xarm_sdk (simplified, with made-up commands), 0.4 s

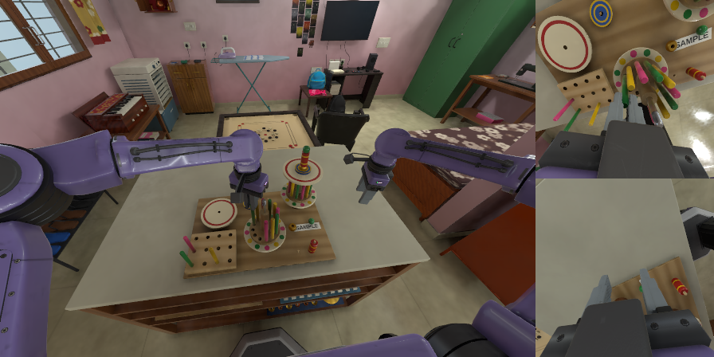R 487 -399 183, 0 0 -100, -94 34 0, 48. L 473 -10 221, 0 0 -100, -51 -86 0, 11. Base. Camera 131 -12 661, 71 -10 -70, -14 -99 0
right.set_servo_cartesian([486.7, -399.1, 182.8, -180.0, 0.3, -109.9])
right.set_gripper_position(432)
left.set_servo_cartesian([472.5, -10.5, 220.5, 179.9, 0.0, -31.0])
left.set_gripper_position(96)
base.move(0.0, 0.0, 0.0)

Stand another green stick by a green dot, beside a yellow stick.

right.set_servo_cartesian([486.7, -398.9, 182.9, -180.0, 0.2, -109.9])
left.set_servo_cartesian([473.1, -10.1, 203.5, 179.9, 0.0, -30.9])
left.set_gripper_position(0)
